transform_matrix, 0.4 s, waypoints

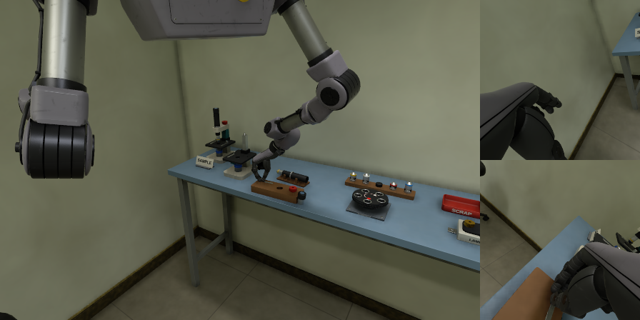R 226 -341 44, 0 -1 -100, 90 45 0, 1, tips 15 41 124, 21 54 125, 5 59 125, -11 40 63, -27 38 57. L 330 301 256, 0 -1 -100, -99 14 -1, 96, tips 15 12 123, 26 -105 124, 5 -106 125, -16 -106 122, -40 -102 103. Base. Camera -614 328 561, 77 -52 -37, -57 -82 -4
right matrix: -0.446 0.895 0.004 0.226 0.895 0.446 -0.005 -0.341 -0.006 0.001 -1.000 0.044; gripper: 0.001; thumb: 0.015 0.041 0.124; index: 0.021 0.054 0.125; middle: 0.005 0.059 0.125; ring: -0.011 0.040 0.063; little: -0.027 0.038 0.057
left matrix: -0.136 -0.991 0.005 0.330 -0.991 0.136 -0.013 0.301 0.012 -0.006 -1.000 0.256; gripper: 0.096; thumb: 0.015 0.012 0.123; index: 0.026 -0.105 0.124; middle: 0.005 -0.106 0.125; ring: -0.016 -0.106 0.122; little: -0.040 -0.102 0.103
base: 0.000 0.000 0.000

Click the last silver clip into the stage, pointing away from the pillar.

right matrix: -0.422 0.906 0.005 0.226 0.906 0.422 -0.005 -0.341 -0.006 0.002 -1.000 0.049; gripper: 0.000; thumb: 0.019 0.068 0.110; index: 0.020 0.041 0.118; middle: 0.005 0.043 0.117; ring: -0.011 0.040 0.059; little: -0.027 0.038 0.054
left matrix: -0.136 -0.991 0.005 0.331 -0.991 0.136 -0.013 0.301 0.012 -0.006 -1.000 0.256
